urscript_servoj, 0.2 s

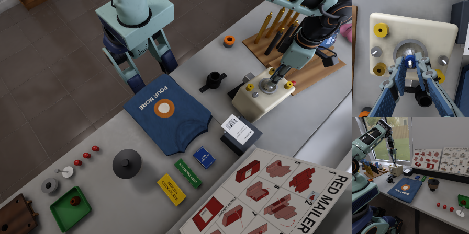R joints 8 58 52 69 -45 72 -154, 622 189 204, 2 0 -100, 27 -96 1, 19. Torso joints 354. Base. Camera 651 -308 759, -29 22 -93, 68 73 -4
servoj([0.1439, 1.0061, 0.9000, 1.1991, -0.7788, 1.2626, -2.6824])
rq_move(220)
set_torso([0.354])
set_base([0.000, 0.000, 0.0000])

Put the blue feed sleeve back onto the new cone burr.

servoj([0.1438, 1.0070, 0.8993, 1.2002, -0.7793, 1.2607, -2.6818])
rq_move(196)
set_base([0.000, 0.000, -0.0003])
